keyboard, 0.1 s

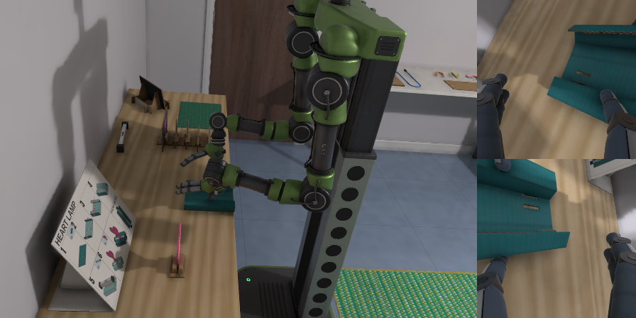R -69 1024 1515, -54 69 -48, -78 -62 -2, 126, tips 0 -76 145, 12 74 147, -12 74 147. L -65 1015 1363, -57 70 42, 82 45 35, 126, tips 0 71 147, 12 -74 147, -12 -74 147. Base. Camera 1098, 5 53 85, 100 -10 0

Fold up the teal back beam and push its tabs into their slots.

R> r4 s5 L> thumb 0 2 -1
